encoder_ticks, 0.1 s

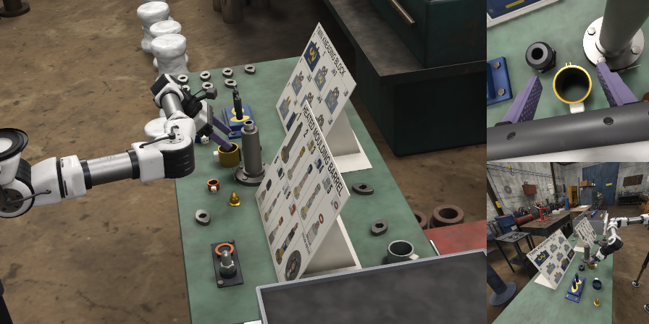R joints 7 85 -92 90 -134 96 100, 820 295 82, 61 -20 -76, -32 -95 -1, 72. Torso joints 616. Base. Camera 301 -1453 1166, 26 80 -54, 93 -36 -10
2133,3018,1006,3068,519,3136,3183,72,616,0,0,2048

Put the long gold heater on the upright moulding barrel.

2134,3012,1000,3066,513,3128,3185,72,616,0,0,2048
